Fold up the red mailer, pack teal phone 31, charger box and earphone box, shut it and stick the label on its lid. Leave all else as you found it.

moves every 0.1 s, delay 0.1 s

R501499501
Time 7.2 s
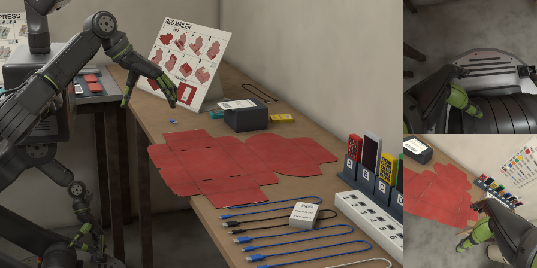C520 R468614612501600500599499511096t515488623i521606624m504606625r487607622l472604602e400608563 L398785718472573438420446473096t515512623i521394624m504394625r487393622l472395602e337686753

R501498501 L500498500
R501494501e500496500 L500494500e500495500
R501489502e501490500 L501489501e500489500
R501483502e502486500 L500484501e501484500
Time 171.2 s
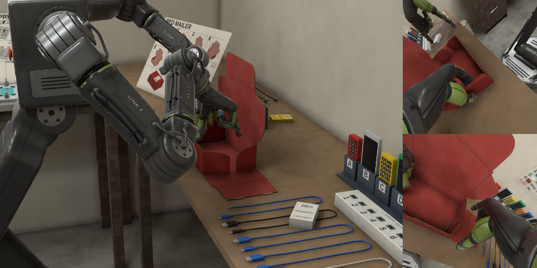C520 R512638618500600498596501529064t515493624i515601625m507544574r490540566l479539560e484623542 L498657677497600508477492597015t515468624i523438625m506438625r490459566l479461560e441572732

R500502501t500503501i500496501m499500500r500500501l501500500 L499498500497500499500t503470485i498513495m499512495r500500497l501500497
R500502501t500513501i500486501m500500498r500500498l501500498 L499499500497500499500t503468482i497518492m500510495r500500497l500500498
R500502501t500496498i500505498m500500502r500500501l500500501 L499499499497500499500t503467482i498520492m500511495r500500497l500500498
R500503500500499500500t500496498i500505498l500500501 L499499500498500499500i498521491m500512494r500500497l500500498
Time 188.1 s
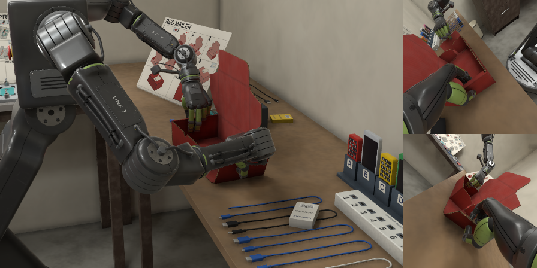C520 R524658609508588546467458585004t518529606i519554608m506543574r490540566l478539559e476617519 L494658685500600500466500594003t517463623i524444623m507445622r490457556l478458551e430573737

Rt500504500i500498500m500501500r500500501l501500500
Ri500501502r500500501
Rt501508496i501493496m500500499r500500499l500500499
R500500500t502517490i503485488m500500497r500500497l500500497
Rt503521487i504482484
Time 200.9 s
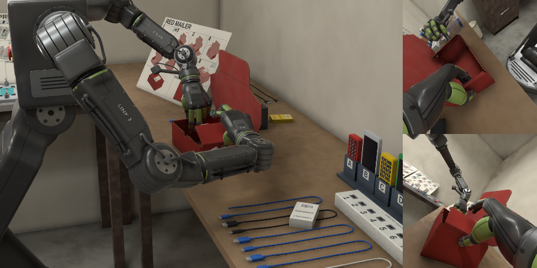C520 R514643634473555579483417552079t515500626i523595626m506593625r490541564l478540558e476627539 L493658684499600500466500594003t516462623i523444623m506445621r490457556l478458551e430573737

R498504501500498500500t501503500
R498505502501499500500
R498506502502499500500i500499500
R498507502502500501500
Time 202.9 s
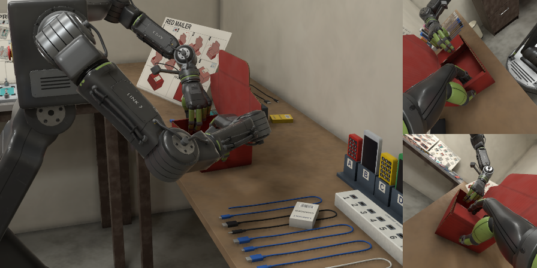C520 R513653635483588545470452582068t515507625i523591626m506590625r490541563l478540557e486618536 L493658684499600500466500594003t516462623i523444623m506445622r490457556l478458551e430573737

R500501499491500497500i500499500
R500501499492500497500i500498500m500498500
R499501499492500497500t500502500
R500501498493500497500m500498500
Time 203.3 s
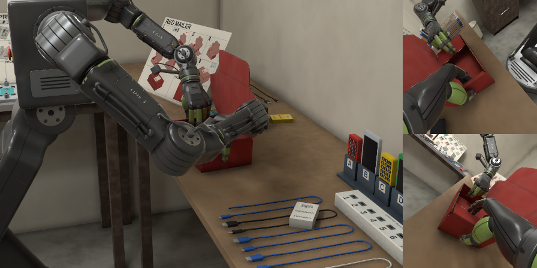C520 R513654635488594533468465588065t515509625i523590626m506588625r490541563l478540557e489615537 L493658684499600500466500594003t516462623i523444623m506445622r490457556l478458551e430573737

R500501498494500498500t500502499i500499499
R500500497496500499500i500498499m500498500
R500500497498500499500t500503500i500497500m500497500e504495499
R501500496498500499500t500504500i500496500m500495500
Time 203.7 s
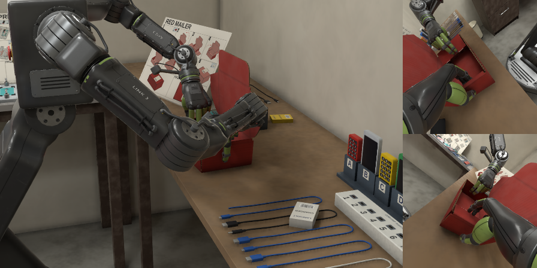C520 R514655633491596525467473591061t515511625i523587625m506587625r490541563l478540557e490613537 L493658684499600500466500594003t516462623i523444623m506445622r490457556l478458551e430573737

R501500496
Rt500503500i500496500m500493500
R500501497t500502499i500496500
hold
hold
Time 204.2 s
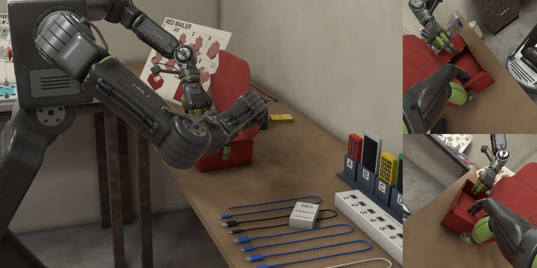C520 R514654633491597524466475591056t515515625i523586626m506587626r490541563l478540557e491612536 L493658684500600500466500594003t516462623i523444624m506445622r490457556l478458551e430573737

Rm500494499
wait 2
R500502497498500499500
R500502498492500497500
R499502499485500495500
R499504500482500494500
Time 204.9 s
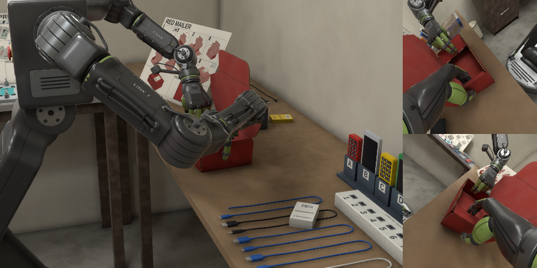C520 R514654633493598520466479592055t515516624i523585626m506587625r490541563l478540557e492610537 L493658684500600500466500594003t516462623i523444624m506445622r490457556l478458551e430573737

R499506500481500494500
R499508499480500494500
R499508499480500493500
R499503501482500493500t500503500i500495500m500492500
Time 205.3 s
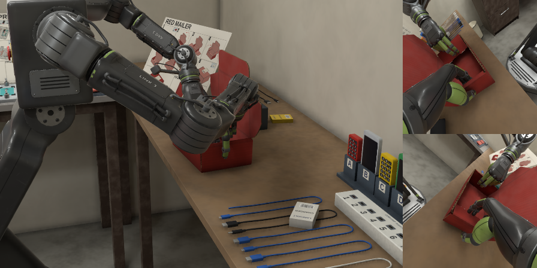C520 R514655633501600499465502594054t515516624i523585625m506586625r490541563l478540557e498605544 L493658684500600500466500594003t516462623i523444624m506445622r490457556l478458551e430574737

R499501501484500494500t500504500i500495500
R499500500490500496500m500494500
R499499499496500498500
hold
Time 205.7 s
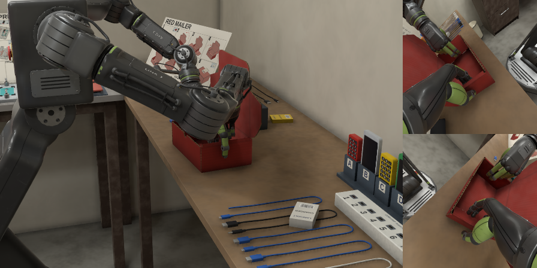C520 R514656633510596473467528590045t515519624i523579626m506580625r490541563l478540557e501602552 L493658684500600500467500594003t516462623i523444624m506445622r490457556l478458551e430573737

R500499499
hold
Rm500496499
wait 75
R500500498502500501500 Lt503466482i498511496m499519486
R500500497503500501500
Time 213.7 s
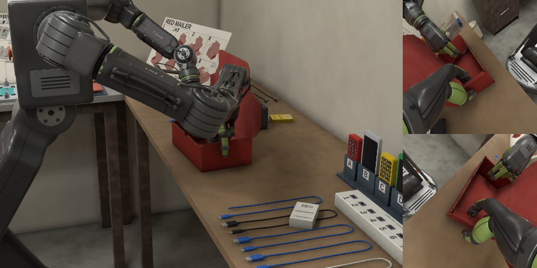C520 R514656633510596473467529590044t515520624i523579626m506580625r490541563l478540557e501602553 L493658684500600500466500594003t516462623i523444624m506445622r490457556l478458551e430573737

R500500497503500501500
hold
hold
hold
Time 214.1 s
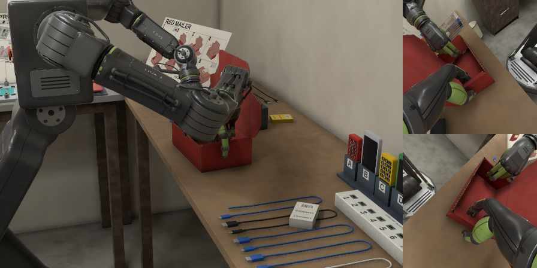C520 R514657633509597476466526591044t515520624i523579626m506580625r490541563l478540557e501602551 L493658684500600500467500594003t516462623i523444624m506445621r490457556l478458551e430573737

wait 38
Lt502466482i498512495m499519488
hold
hold
hold
hold
hold
hold
hold
R500501498501500500500
R500501497502500501500
R500501497
hold
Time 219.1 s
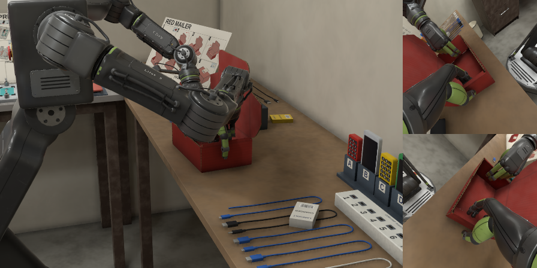C520 R514657632509597477466524591044t515520624i523579626m506579625r490541563l478540557e501603550 L493658684500600500466500594003t516462623i523444624m506445621r490457556l478458551e430573737

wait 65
R500501497
R501502495
R501502494
R502503492
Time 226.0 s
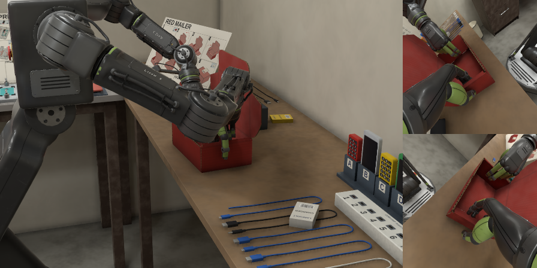C520 R514657632509597478466524591044t515520624i523579626m506579625r490541563l478540557e500603550 L493658684500600500466500594003t516462623i523444624m506445621r490457556l478458551e430573737

R503503491l501500500
R503504490
Lt501467483m499519487
hold
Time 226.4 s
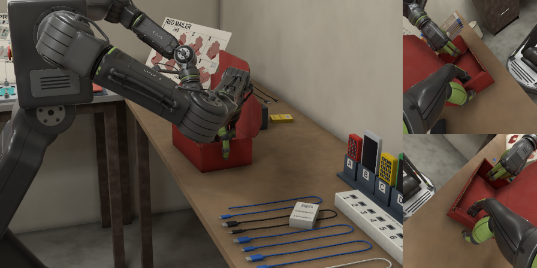C520 R514657632509597478466524591045t515520624i523580626m506580625r490541562l479540557e500603549 L494657684500600500467500594003t516462623i523443624m506444622r490457556l478458551e430573737

hold
hold
hold
hold
hold
hold
hold
hold
hold
hold
hold
hold
hold
hold
hold
hold
hold
hold
hold
hold
hold
hold
hold
hold
hold
hold
hold
hold
hold
hold
hold
Lt501468483i498513494
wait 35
Lt501469484i498514494m499520486
hold
hold
hold
hold
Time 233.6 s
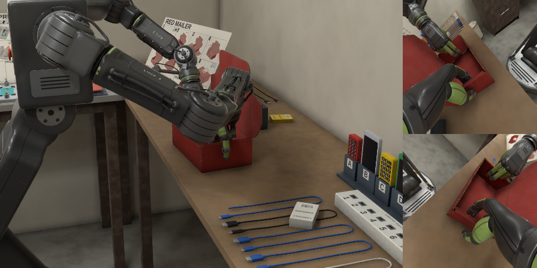C520 R514657631509597478465524591045t515520624i523580626m506580625r490542562l479540557e500603549 L494658684500600500466500594003t516462623i524443624m506444622r490457556l478458551e431574737

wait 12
R502504493
R500502497
R499500500
R499500502
R498499502499501500500t500503500i500495500m500493500
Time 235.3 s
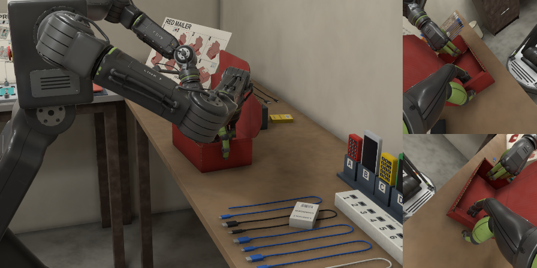C520 R514657632509597477466524591044t515520624i523579626m506580625r490541563l479540557e500603550 L494658684500600500466500594003t516462623i524443624m506444622r490457556l478458551e430573737

R498498502
R498498502
R499498502499500500500m500496499
R499498502t500501500
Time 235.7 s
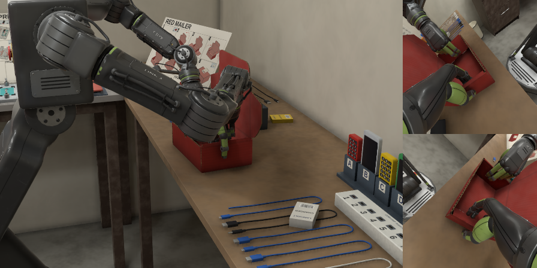C520 R514657633509597476467525591038t515523624i523576626m506576626r490541563l479540557e501603551 L494658684500600500466500594003t516462623i524443624m506444622r490457556l478458551e430573737

R499498502499500499500i500499499
R498498502499500499500
R498497503
R498497503499500500500
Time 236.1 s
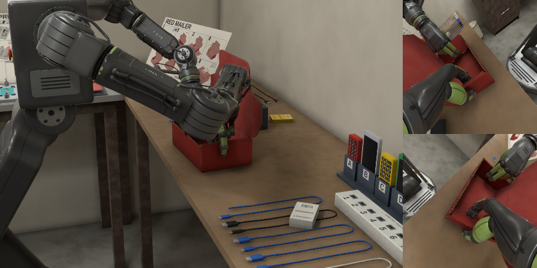C520 R514656634510596474467527590036t515523624i523574625m506575625r490541563l479540557e501602553 L494658684500600500466500594003t516462623i524443624m506444622r490457556l478458551e430573737

R498498503
R498498503499500500500
R498498503499500499500t500507499i500496500m500495500
R498497503499500499500t500506499i500497500m500497500r500500499
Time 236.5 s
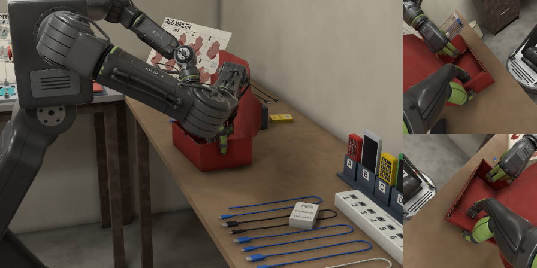C520 R513655635510596473467529590037t515522624i523574625m506573625r490541563l479540557e502602554 L494658684500600500466500594003t516462623i524444624m506444621r490457556l478458551e430574737

R498497503t500502500i500499500m500499500r500500499
R498497504499500500500t500501500i500503500m500502500r500500501
R498497504t500498500i500505500m500504500r500500501
R498497504497500499500t500498500i500505500m500505500
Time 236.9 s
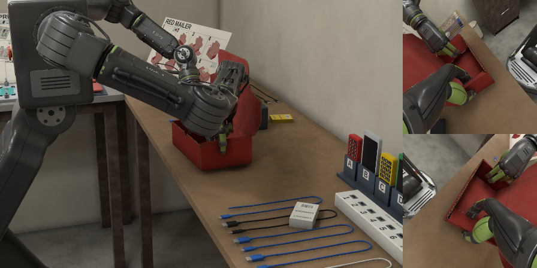C520 R513655636510595472467530589039t515519625i523573625m506573625r490541563l479540557e502601556 L494658684500600500466500594003t516462623i524444623m506445621r490457556l478458551e430574737

R498496503492500497500i500502500m500504500
R498495502486500494500 Lt502468484i498512495m498520486
R499494502483500493500
R499494502483500494500t500503499m500501500e504484530
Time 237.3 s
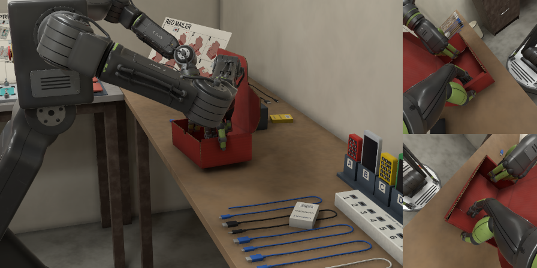C520 R512653636515590458469544584046t515516625i523577625m506578625r490541563l479540557e503599562 L493658684499600500466500594003t516463623i524444623m506445621r490457556l478458551e430574737

R499495501490500496500
R499497500496500498500t500504499 Lt502466483m499519487
hold
Rt500504500
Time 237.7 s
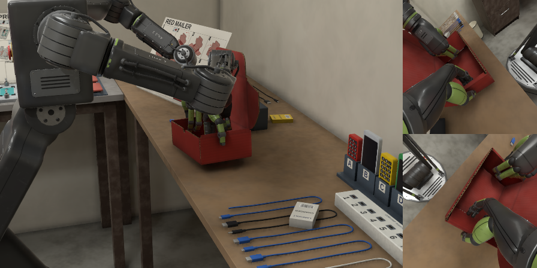C520 R512652636519583448472556578046t515517624i523576625m506579625r490541563l479540557e504595569 L493658685499600500466500594003t516463623i524445623m505445621r490457556l478458551e430573737

Rt500499500i500503500m500502500l500500501
R500501499498499499500t500497500m500503500r500500502l500500502
R500502498496499499500t500494500i500506500m500506500
R500503497495500498500t500494501i500505501m500506501
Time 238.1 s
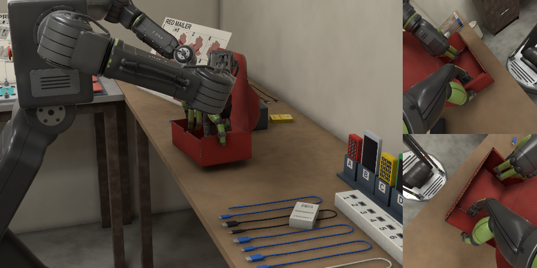C520 R513652636520583447471556577049t515515624i523579625m506581625r490541564l479539558e504595570 L493658685499600500466500594003t516463623i524444623m505445621r490457556l478458551e430573737

R500503497495500498500t500493501i500506501m500507501r500500501l500500501
R500502497494500498500t500495500m500505500
R500501498493500497500t500495500i500505500m500506500
R500501499491500496500m500502500
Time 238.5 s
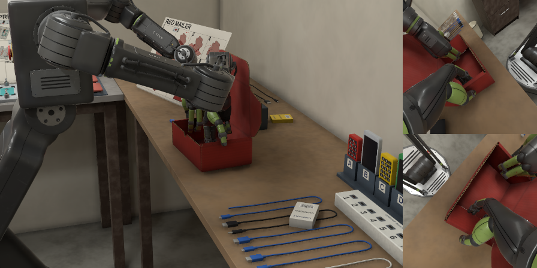C520 R513653635522577440473564572066t515507625i523586626m506590625r491541566l479539559e504594573 L494658684499600500466500594003t516463623i524444624m505445621r490457556l478458551e430573737

R499499500490500496500i500503500m500499500
R499499500493500498500i500503500 Lm500518488
hold
Rm500498500
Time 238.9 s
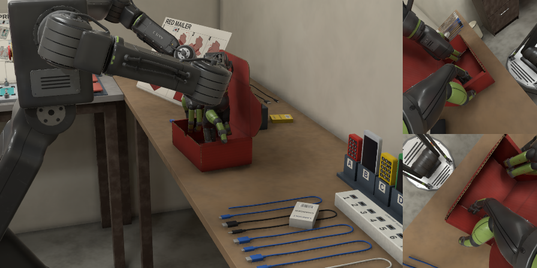C520 R513653635525569432476573565071t515504625i523589626m506591625r491541566l479539559e503593580 L494658684499600500466500594003t516462623i524444624m505445621r490457556l478458551e430573737

R500499498i501500500
Rt500499500i500501500m500499500
R499497500499500499500t500509500i500496500m500495500r500500499l500500499
R499495502497500499500t501521499i499490500m500489499r499500497l500500497
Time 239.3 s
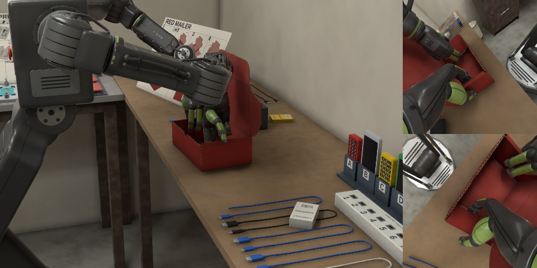C520 R513653635525569432476573564071t515504625i524590626m506590625r491541566l479539559e503593580 L494658684499600500466500594003t516462623i524444624m505445621r490457556l478458551e430573737

R499496502t502534495i499483499m500483497
R499498501499500499500t502532493i499484499m500482497r500500497l501501497
R499500501t499493500i501500500m500497500r500500502l500500502
R498501502t499490500i501501500m500497500r500499503l500500502
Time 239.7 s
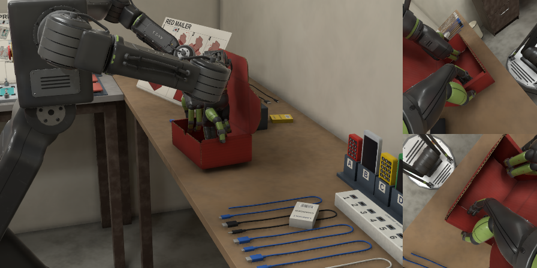C520 R513651636526566430477575562041t516522624i523578625m506577624r490541562l479540556e502592582 L493658685499600500466500594003t516463623i524444624m505445621r490457556l478458551e430573737

R497501504t499486500i501505500m500506502
R498501502500500500500t500496500i500499500m500501501r500500502l500500501
R498502501t500502500i500499500 Lt503467482i497513494
R498503501t501502500i499500500l501499501
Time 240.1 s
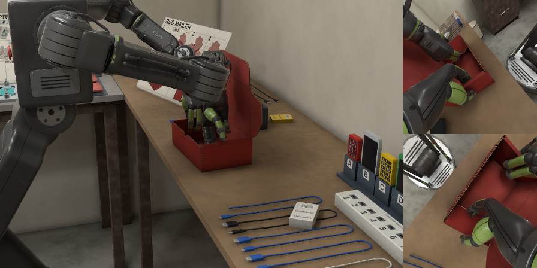C520 R512652637526567430477574563057t514509624i524582625m506581625r490540566l478540559e502592583 L493658684499600500466500594003t516462623i524444624m505445621r490457556l478458551e430573737

R499503502t501511499i499496499m500496499r500500499l501500500
R499503502r500500497l501500498
R498503501t500510500i500497500
R498502500500500500500m500499500
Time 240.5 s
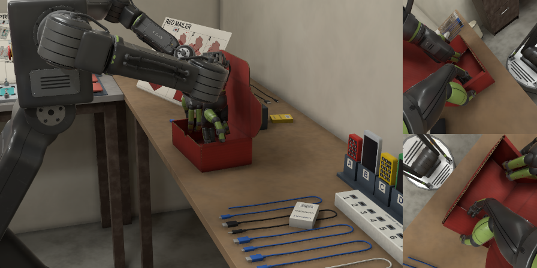C520 R512653638526567430477575562053t515510624i523578625m506578624r490540564l479539558e501593584 L493658684500600500466500594003t516462623i524444623m505445621r490457556l478458551e430573737

Rr500501499l500500499
Rr500501499
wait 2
R501502497506500502500r500500499
R501502495511500504500
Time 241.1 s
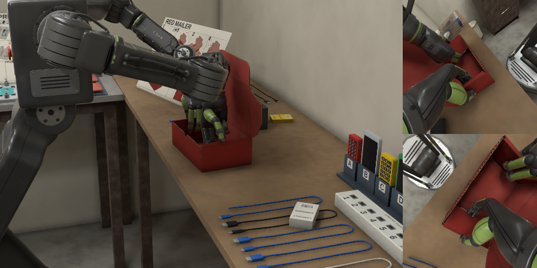C520 R512653638526566430477575562054t514509624i523578625m506577624r490541563l479539557e501593585 L493658684500600500466500594003t516463623i524444623m505445621r490457556l478458551e430573737

R500503496509500504500
R499505499
Rt501513499i500499500m500499500 Lm500517489
Rt501514499m500499500
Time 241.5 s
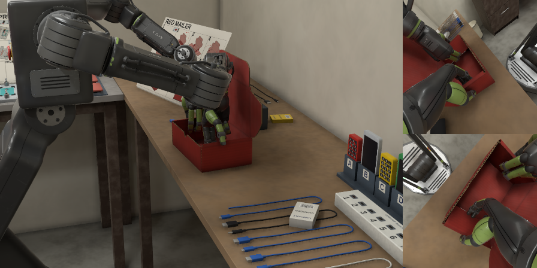C520 R512654638523574437474567569054t514508624i523578625m506577624r490541562l479539557e502594579 L493658684499600500466499594003t516463623i524444623m505445621r490457556l478458551e430573737

Rt501516499i500498500m500498500
Rt501518499
Rt501519499i500498500m500497500l500500499
Rt501520498
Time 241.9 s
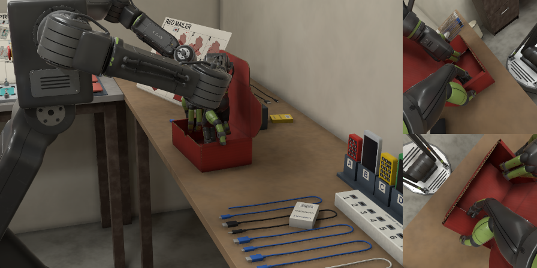C520 R512654638523574437474567569054t515508624i523576625m506576624r490541562l479539557e502594579 L493658684500600500466499594003t516463623i524444623m505445621r490457556l478458551e430573737

Rt501521498i500498499m500497499r500500499
Rt501522497i500498499
Rt501522497i500498499m500497499
Rt501523497i500498500r500501499l500501499
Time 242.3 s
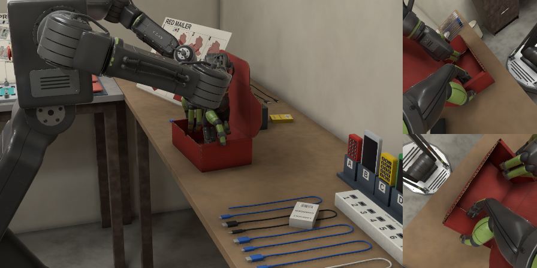C520 R512654637523574437475567569049t515510624i523573624m506574624r490541561l478539556e502594578 L493658684500600500466499594003t516463623i524444623m505445621r490457556l478458551e430573737

Rt502523497
Rt502524497i500498500m500498500 Li496514494
Rt502525497i500498500m500497500
R497503504t502526496i500498500r500500499
R496504505t502527496i500498500m500497499l501500499
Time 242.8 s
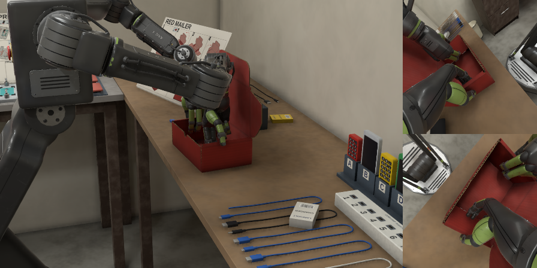C520 R512654637523574437475567569046t515511624i523571624m506572623r490542561l478540555e503594578 L493658684499600500466499594003t516463623i522444623m505445621r490457556l478458551e430573737

R495505506t502529495
R495506506t502530495i500498500m500498499
R495506507t502532494m500498499
R495506507t502533494i499498500r499501499
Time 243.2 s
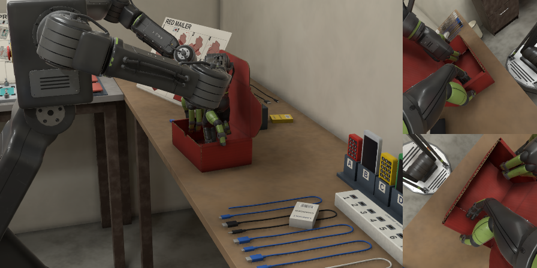C520 R513655638523574437475568569043t515510624i523569624m506569623r490541560l479540554e502595579 L493658684499600501467499594003t516463623i521444623m505445621r490457556l478458551e430573737

R495505507t502534493i499498499m500498500
Rt502535493l500500499
Rt503536492i500498499m500498500r500500499
Rt503537491
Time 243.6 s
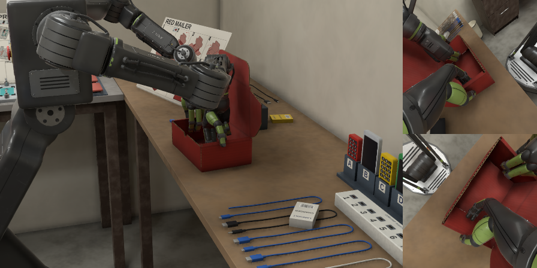C520 R513655638523574437475568569041t515510624i522567624m506567622r490542559l479540554e502595579 L493658685499600501466499594003t515463623i521445623m505445621r490457556l478458551e430573737

Rt503538491i500498500m500498499l500501499 Lt503466482m500516490
Rt503539491m500497499
Rt503540490i500498499r500501499
R497502504t503541489i500497499
